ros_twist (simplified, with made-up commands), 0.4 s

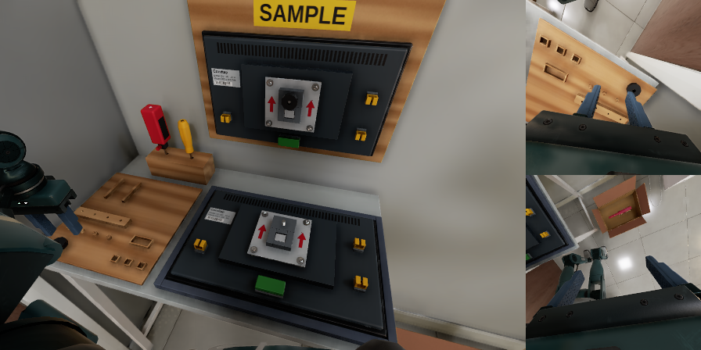R 305 -325 316, 0 0 -100, 0 -100 0, 110. L 228 557 92, 0 -1 -100, -45 89 -1, 46. Base. Head 24 41. Camera 106 34 530, 69 31 -66, 41 -91 0

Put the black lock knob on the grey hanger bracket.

right_twist: {linear: {x: 0.000, y: 0.000, z: 0.000}, angular: {x: 0.00, y: 0.00, z: 0.00}}
right_gripper: {position: 0.110}
left_twist: {linear: {x: -0.028, y: 0.117, z: -0.067}, angular: {x: 0.00, y: -0.02, z: 0.08}}
left_gripper: {position: 0.046}
cmd_vel: {linear: {x: 0.000, y: 0.000}, angular: {z: 0.000}}
head: {pan: 0.00, tilt: 0.00}
